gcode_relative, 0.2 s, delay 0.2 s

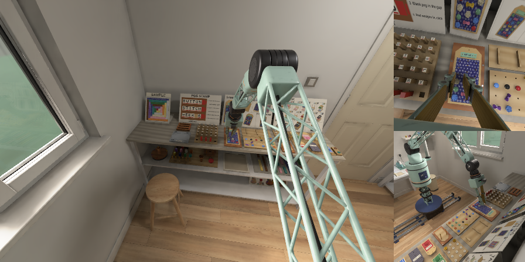R 1096 87 63, 39 0 -92, 0 -100 0, 25. Base. Camera 66 222 821, 80 11 -59, 14 -99 0

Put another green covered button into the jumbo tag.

G91 G1 X0.0 Y-38.4 Z0.6
